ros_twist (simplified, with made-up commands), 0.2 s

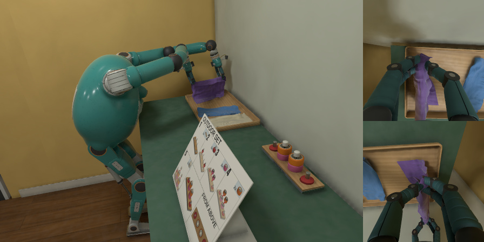R 508 214 140, 27 4 -96, -2 100 4, 0, tips 0 -8 146, 12 3 147, -12 4 147. L 718 213 145, 32 0 -95, 2 -100 1, 1, tips 0 7 146, 12 -8 148, -12 -15 146. Base. Camera 196 -1453 667, 11 89 -43, 98 -16 -9

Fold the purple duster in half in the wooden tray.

right_twist: {linear: {x: 0.000, y: -0.042, z: 0.069}, angular: {x: 0.00, y: 0.00, z: 0.00}}
right_gripper: {position: 0.001}
right_thumb: {thumb_x: 0.000, thumb_y: 0.000, thumb_z: 0.000}
right_index: {index_x: 0.000, index_y: 0.000, index_z: 0.000}
right_middle: {middle_x: 0.000, middle_y: 0.000, middle_z: 0.000}
left_twist: {linear: {x: -0.001, y: -0.038, z: 0.074}, angular: {x: 0.00, y: 0.00, z: 0.00}}
left_gripper: {position: 0.000}
left_thumb: {thumb_x: 0.000, thumb_y: 0.000, thumb_z: 0.000}
left_index: {index_x: 0.000, index_y: 0.000, index_z: 0.000}
left_middle: {middle_x: 0.000, middle_y: 0.000, middle_z: 0.000}
cmd_vel: {linear: {x: 0.000, y: 0.000}, angular: {z: 0.00}}
